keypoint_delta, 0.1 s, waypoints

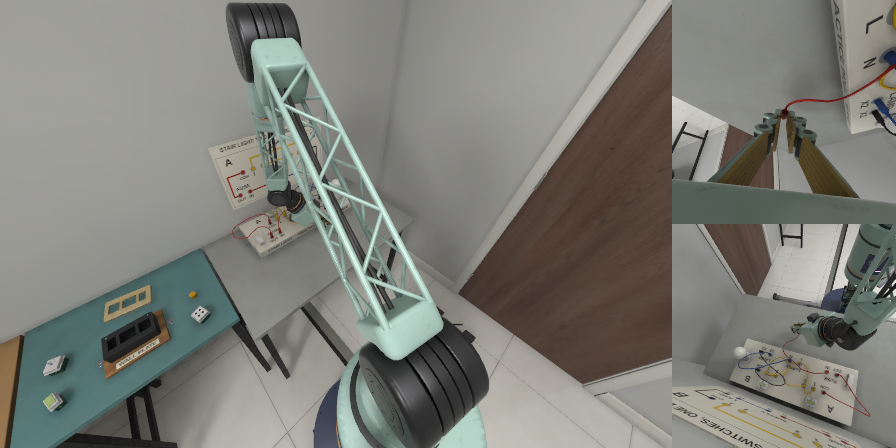R -12 761 767, 60 77 20, -11 -17 98, 11. Base. Camera 1631, 0 69 72, 100 0 0

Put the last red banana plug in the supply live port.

R505470516464523499474524479 B500501500
